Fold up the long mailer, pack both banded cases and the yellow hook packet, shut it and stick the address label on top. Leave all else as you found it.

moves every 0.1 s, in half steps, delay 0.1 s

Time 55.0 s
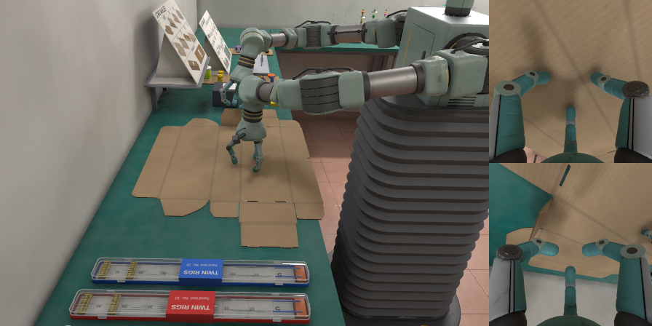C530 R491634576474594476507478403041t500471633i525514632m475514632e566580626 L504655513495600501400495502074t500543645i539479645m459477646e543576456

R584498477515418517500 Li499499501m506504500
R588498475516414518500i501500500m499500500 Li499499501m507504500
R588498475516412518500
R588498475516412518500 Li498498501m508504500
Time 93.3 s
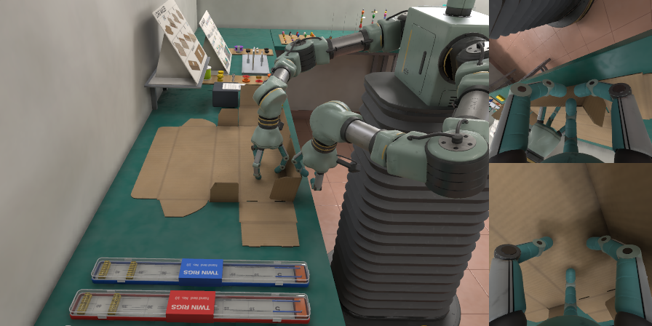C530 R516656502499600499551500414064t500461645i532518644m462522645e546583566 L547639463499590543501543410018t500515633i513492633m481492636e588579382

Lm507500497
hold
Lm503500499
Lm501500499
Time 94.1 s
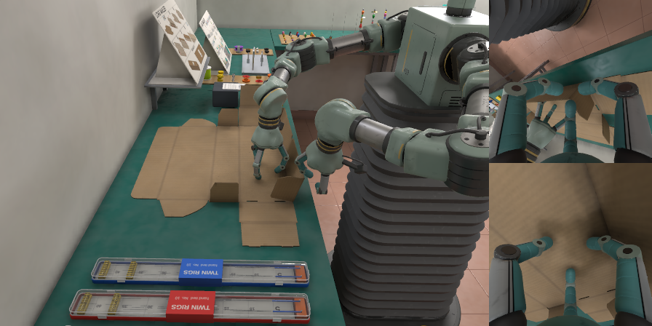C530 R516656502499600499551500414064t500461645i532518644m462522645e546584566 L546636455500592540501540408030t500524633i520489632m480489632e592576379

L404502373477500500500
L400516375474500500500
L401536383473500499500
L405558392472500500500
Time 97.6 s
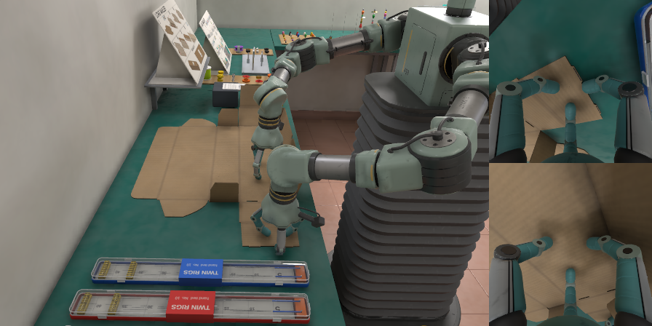C530 R516656502499600499551500414064t500461645i532518644m462522645e546584566 L520659424500599517501517401038t500528633i523487633m477487632e581580387

L500476503526500500500
L502464501536500500500t500497499
L500454503538500500500
L501446508538500500500t500496498
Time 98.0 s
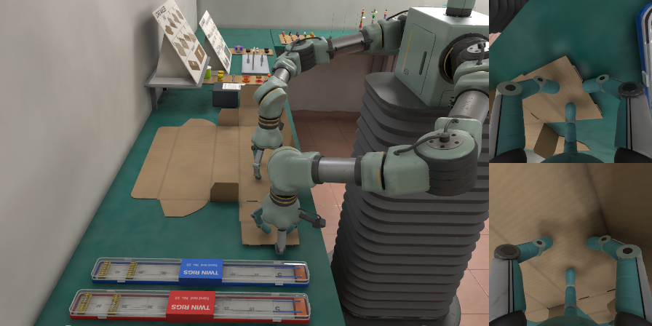C530 R516656502499600499551500414064t500461645i532518644m462522645e546584566 L520656425500596528501528404038t500528634i523487633m477487632e583580385

L500440516537500501500
L500436526533500500500t500495498
L500436536527500501500
L500442546
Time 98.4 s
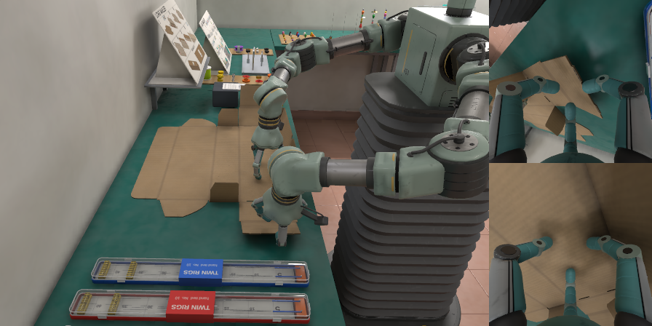C530 R516656502499600499551500414064t500461645i532518644m462522645e546584566 L520647426499590545501545410038t500528633i523487633m477487632e586579383

L501448554
L500456561500500500500t500497500
L501464567490500500500
L500474571483500499500
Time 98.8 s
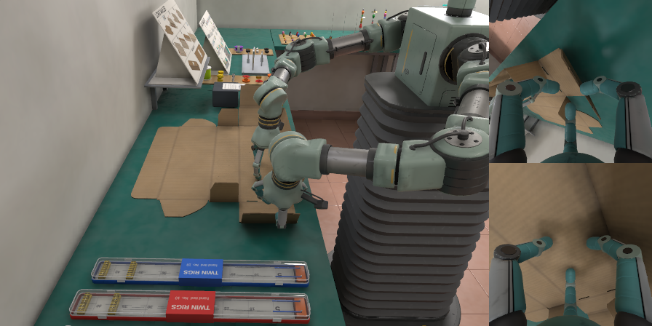C530 R516656502499600499551500414064t500461645i532518644m462522645e546584566 L520639433499587549501549413035t500524631i523487633m477487632e586577383

L501482567480500499500t500500502
L501488531490500500500t500501502
L501492488500500500500t500503503
L501500447510500500500
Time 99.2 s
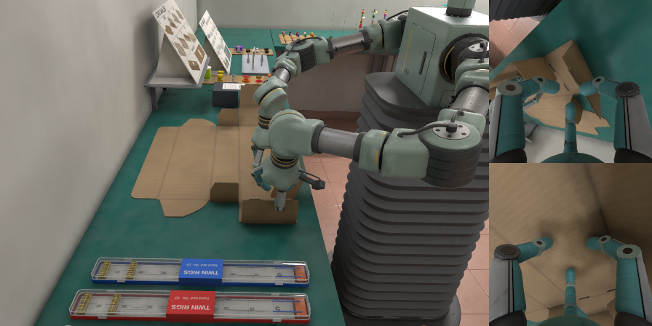C530 R516656502499600499551500414064t500461645i532518644m462522645e546584566 L520637441499591541501541409035t500523631i523487633m477487632e582576385

L501510422513500500500t500503502
L502528417
L501546422t500501499
L501562434
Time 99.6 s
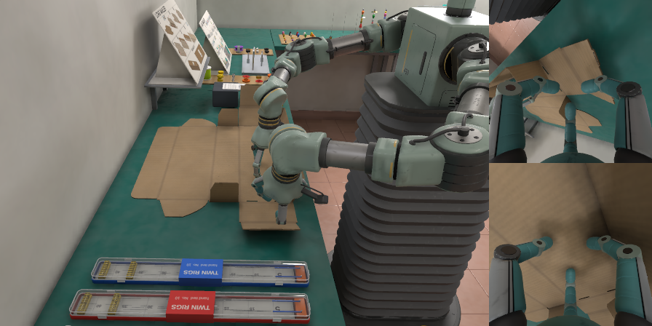C530 R516656502499600499551500414064t500461645i532518644m462522645e546584566 L520639430500589546501546411037t500526634i523487633m477487632e586576383

L502570453497500500500
L502570478494500501500
L501564506493500499500
L501550534
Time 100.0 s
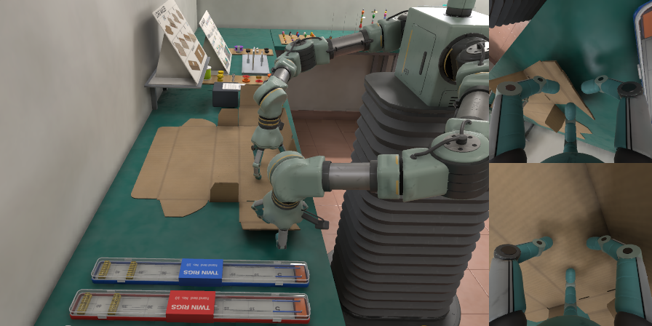C530 R516656502499600499551500414064t500461645i532518644m462522645e546584566 L520649423500589546501546411037t500527633i523487633m477487632e587579382

L501532557497500500500
L501506570512500501500
L500482571527500501500
L499464566538500500500
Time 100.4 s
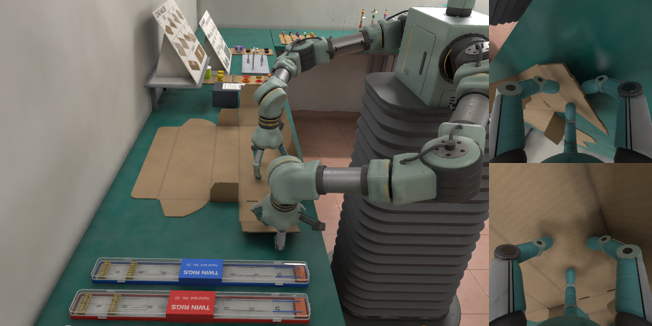C530 R516656502499600499551500414064t500461645i532518644m462522645e546584566 L520654431499589546501546411037t500527633i523487633m477487632e585583385

L501454560543500501500
L501446554536500500500
L500440551526500500500
L499436553507500501500
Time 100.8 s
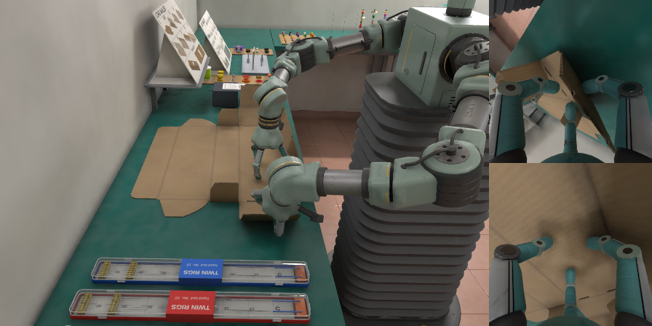C530 R516656502499600499551500414064t500461645i532518644m462522645e546584566 L520648440499578563501563422037t500527633i523487633m477487632e586585385

L500434558492500501500t500499500
L499434568474500500500e466458511
L501436580462500500500t500498500
L500442587453500498500
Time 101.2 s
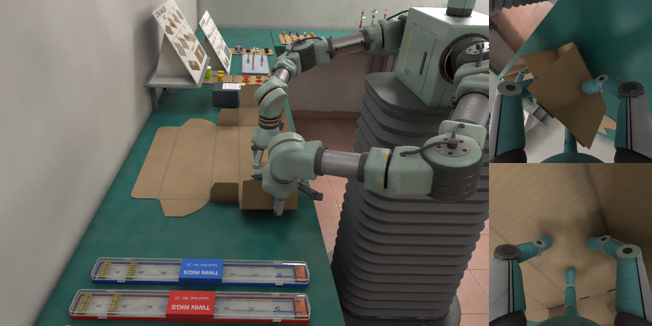C530 R516656502499600499551500414064t500461645i532518644m462522645e546584566 L520638448499580560501560420038t500527632i523487633m477487632e585582385

L500450594447500499500
L500462597447500499500
L500472597446500501500t500498501
L501484592449500500500
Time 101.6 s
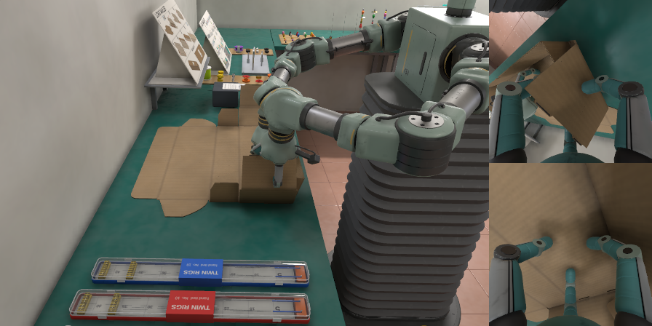C530 R516656502499600499551500414064t500461645i532518644m462522645e546584566 L519631460500593537501537407038t500527632i523487633m477486632e574574391

L501488580453498501500t500498501
L501468541470498502500
L497440498489498501500
L490410464502500501500
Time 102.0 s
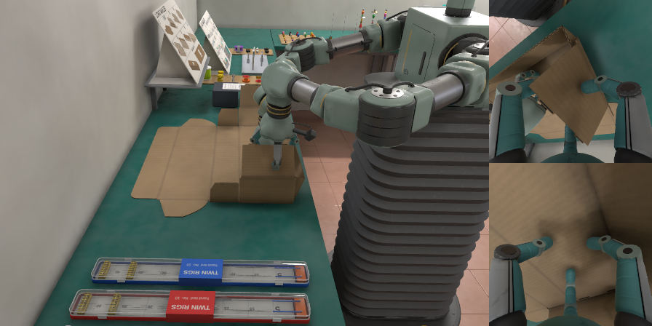C530 R516656502499600499551500414064t500461645i532518644m462522645e546584566 L519628470500599516501516401037t500526633i523487633m477487632e561568404

L483400454
L485420465
L489450481
Lt500501499
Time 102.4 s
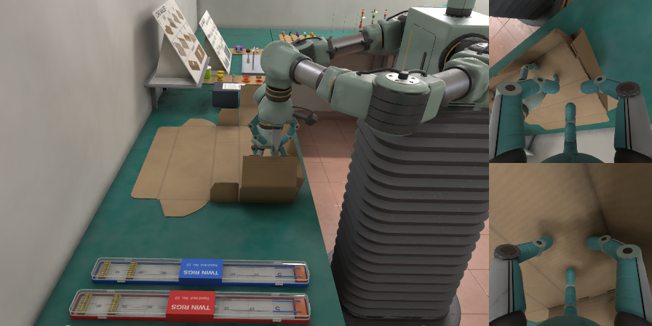C530 R516656502499600499551500414064t500460645i532518644m462522645e546584566 L517615464500598518501518402036t500525633i523487633m477487632e563560401

hold
hold
hold
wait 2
R503498525502480497500 L504498501
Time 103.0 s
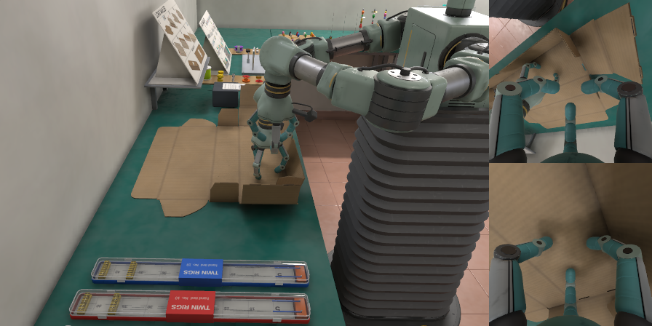C530 R516656502499600499551500414064t500461645i532518644m462522645e546584566 L517613464500598518501518402037t500526632i523487633m477487632e563559401

R502480542502458497500 L511496499501500498500
R503474561504432498500 L517494498502500497500
R505474571503416500500t500498500i504501500m503498499 L522492497
R507478575502406501500i502501500m502499499 L525490497502500497500
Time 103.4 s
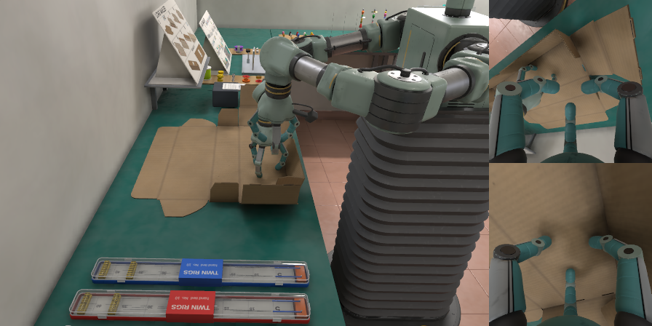C530 R516655506500600500564500423069t500458645i535521646m461522646e545581570 L518614463500598518501518402037t500526632i523487633m477487632e564559400

R510486577500404500500 L524490496502500497500
R510490577501402498500 L521492496504500495500
R514494575501406498500 L521492496
R536504561501424498500 L521494496504500495500
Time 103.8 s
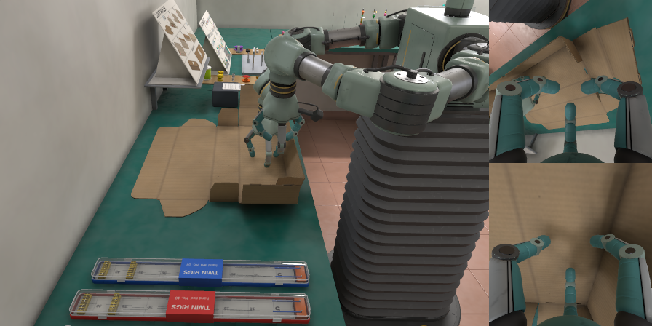C530 R517652517500600500593500463069t500457645i537521646m463521645e545576580 L521612463502598520501520402037t500526632i523487633m477487632e566559398

R562510544500446500500 L521492496
R590512525500468500500 L522492497502500497500
R605508512 L522492497502500497500
R614502504 L522492497504500495500
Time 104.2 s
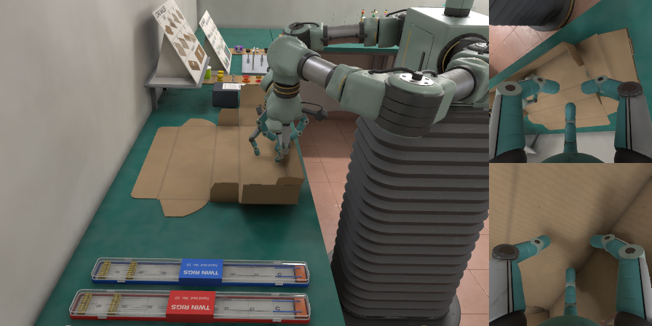C530 R524653525500600500600500496069t500457645i537521646m463521645e546574589 L524612462504598521502521402037t500526632i523487633m477487632e567559396

R620500500 L521494496
R620498500 L521494496504500495500
R620498500 L521492496
R620498500 L521492496502500497500
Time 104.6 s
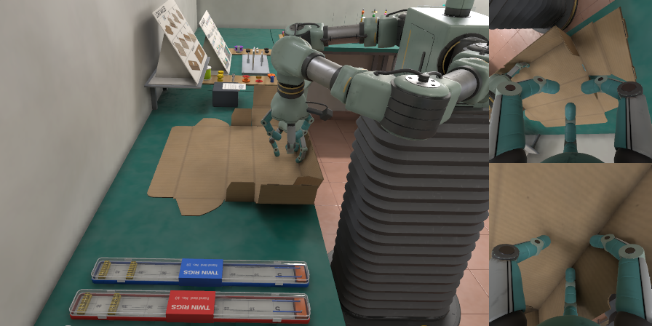C530 R541654525499600501600501499069t500457645i537521646m463521645e548575592 L527611461506597523502523403037t500526632i523487633m477487632e569559394

R614498501 L521492496502500497500
R586498501
R553498501
L506496502
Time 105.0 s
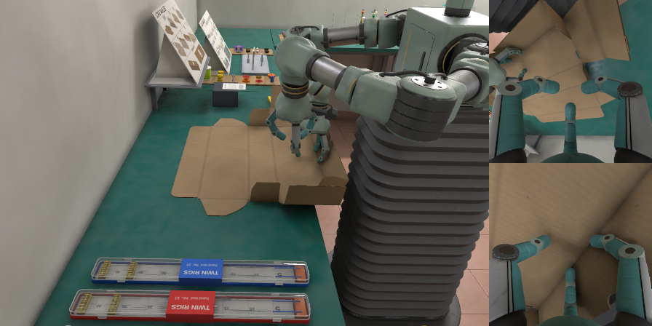C530 R558654525499600500600501499069t500457645i537521646m463521645e548578592 L529610460508597524503524403037t500526632i523487633m477487632e571559393

hold
Rm499501500
hold
Rm499501501
hold
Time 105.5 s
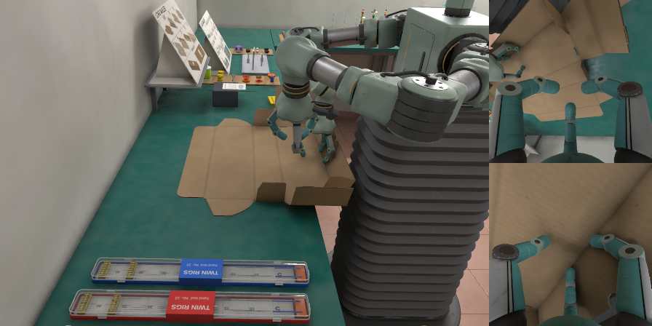C530 R560654525500600500600500499070t500457645i537521646m463521645e548579592 L530610460508597525503524403037t500526632i523487633m477487632e571559393

R503498502
R505500504 L504496501
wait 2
R503498502
Rm500502500
hold
